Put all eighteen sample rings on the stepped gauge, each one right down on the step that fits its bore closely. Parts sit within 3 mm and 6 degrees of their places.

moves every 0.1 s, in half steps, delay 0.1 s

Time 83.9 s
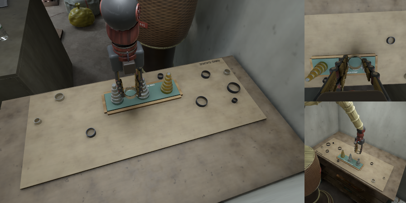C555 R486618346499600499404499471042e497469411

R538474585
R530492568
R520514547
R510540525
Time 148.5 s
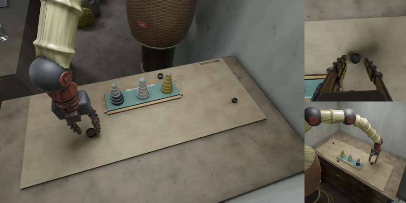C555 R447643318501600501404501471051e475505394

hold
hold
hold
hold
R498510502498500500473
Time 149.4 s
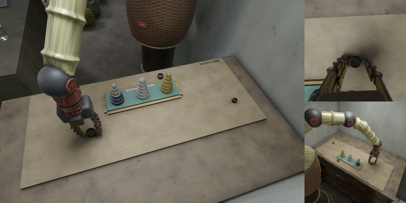C555 R447649318500600500404500471050e475510393

hold
hold
hold
hold
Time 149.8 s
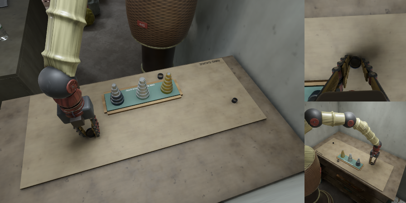C555 R447650318500600500404500471034e475510393

R501494504
R501476506
R504452512
R512424524
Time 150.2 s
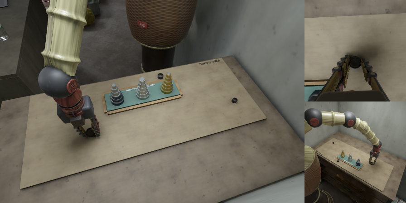C555 R447649319500600500404500471033e475509394

R523410543
R532410560
R536416571
R541426578
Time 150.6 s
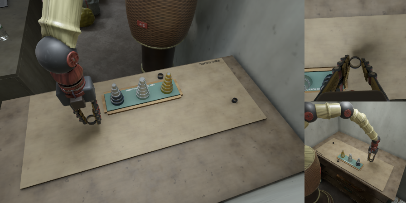C555 R451632326499600499404499471033e478491400

R544432580
R544438582
R544442582
R541460576
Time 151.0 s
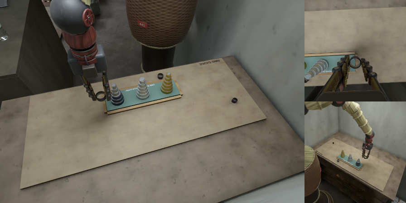C555 R460619341499600498404499471033e484472411

R535482565
R521518543
R510544521
R503552508
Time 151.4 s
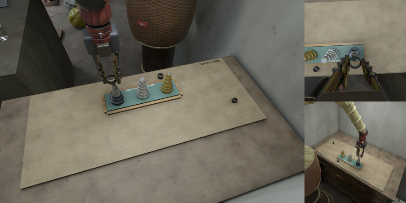C555 R467615354500600499404499471033e488464418

R501538504
R501514504
R501500506
hold
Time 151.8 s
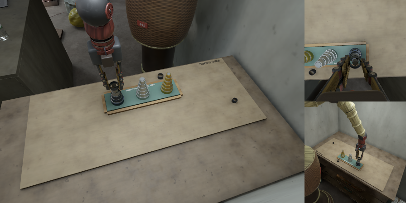C555 R468624355500600500404500471033e487469414

R499496504
R498500502
R498512502
R498524502
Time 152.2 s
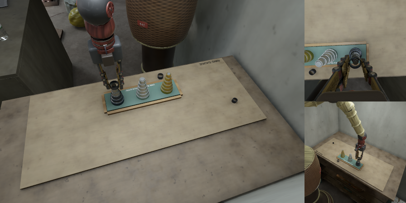C555 R468624355500600500404500471033e487469414

R499524504
R499514504
R498506502
R498506502
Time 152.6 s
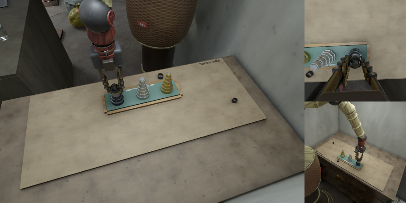C555 R468629355500600500404500471033e486472412

R500508502
R501508504
R501510504
R499512504
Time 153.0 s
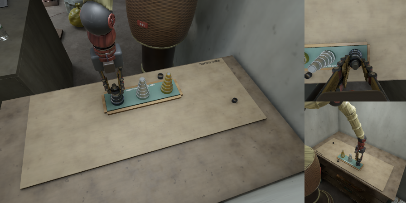C555 R468631355500600500404500471033e486474411

R499512504
R498508502
hold
hold
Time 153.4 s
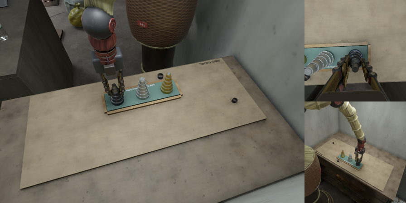C555 R468634355500600500404500471033e486476410

R501500504500500500511
hold
hold
hold
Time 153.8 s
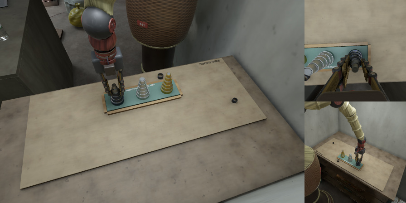C555 R468634355500600500404500471033e486476410

hold
hold
R498492502
R498476502
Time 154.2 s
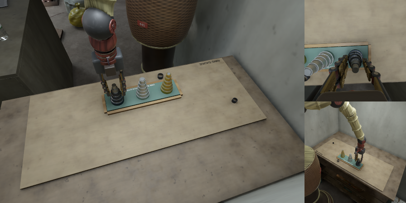C555 R468634355500600500404500471044e486476410

R498454502
R501426504500498500500
R505412507500496500500
R519418517500494500500
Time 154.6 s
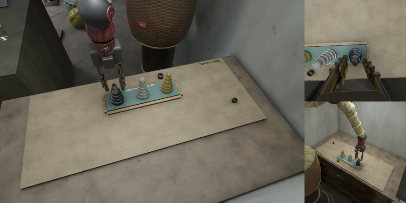C555 R468624355500600500405500470044e487470414

R536442533502494500500
R555474550502494500500
R569500560500494500500
R578518566500494500500
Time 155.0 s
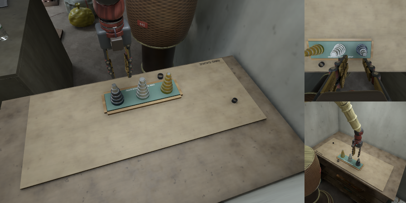C555 R477614362500600500406499466044e492460421

R578524566502494498500
R578528568502492498500
R576530566500492498500
R576538566500494500500
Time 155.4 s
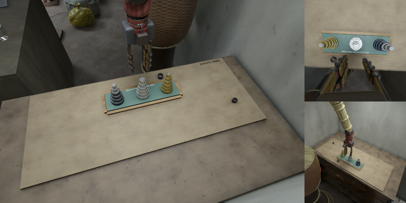C555 R493620375500600500408500461044e500458425

R573544563500494498500
R568554558502492498500
R560564553502492498500
R545570539
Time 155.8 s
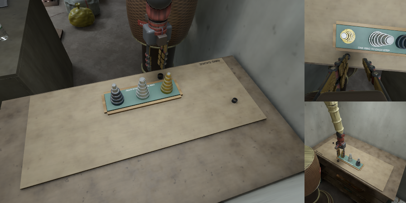C555 R508630387500600500410500457044e509461423

R529566528498496498500
R515552516
R506536509
R500516502500500500500
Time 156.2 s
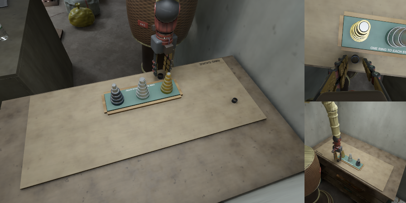C555 R514644392500600500411500454044e513472417

hold
hold
R499496504
hold
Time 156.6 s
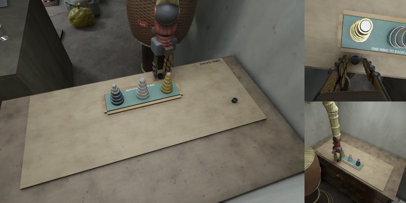C555 R514645392500600500411500454044e514474415

hold
R498510502500500500473
R498520502
R500520502
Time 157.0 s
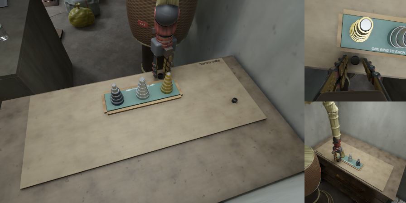C555 R514647392500600500411500454044e514474415

R500510500
R499504504
R499500506
hold
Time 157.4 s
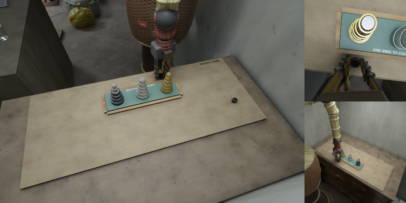C555 R514649392500600500411500454027e514477413

hold
hold
R498494502
R496476501
R493452497
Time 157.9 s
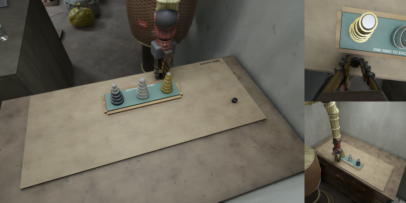C555 R514649392500600500411500454026e514477413

R479426485500502500500
R463410474500506500500
R446410458500508500500
R435422448500508500500
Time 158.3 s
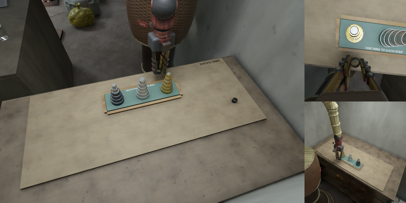C555 R510636389500600500410500456026e511467420

R427436439500508500500
R422444436500510500500
R418452435500510502500
R416458435500510502500
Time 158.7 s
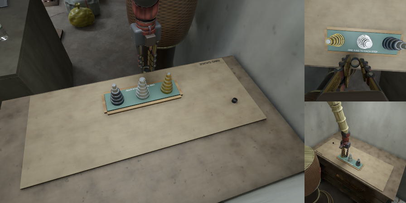C555 R496623377501600500408501461026e502459424

R416464435500510502500
R416470435498510502500
R421486440498508502500
R433502448
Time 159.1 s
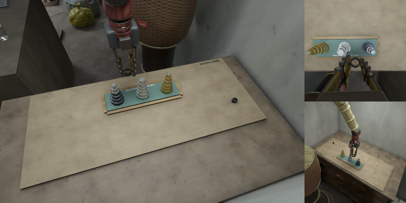C555 R478616363500600501405501468026e493460421

R456516467498502500500
R477522484498502500500
R494516499
hold
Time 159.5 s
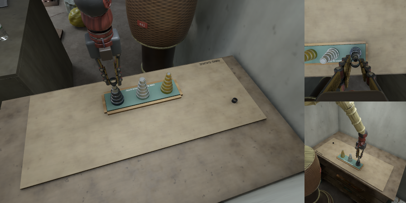C555 R468619355501600500404501471026e488466416

hold
hold
R500510502
R500522500
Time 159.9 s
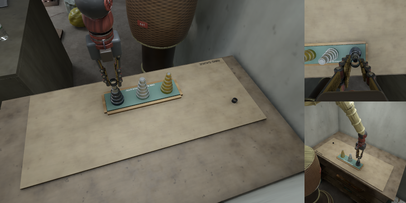C555 R468619355500600500404500471026e488466416

R500524502
R498514502
R499508504
R501506506
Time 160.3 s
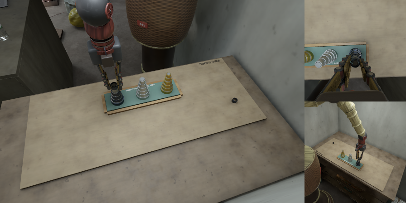C555 R468624354500600500404500471026e487469414

R501506504
R500508502
R500512502
R499514504
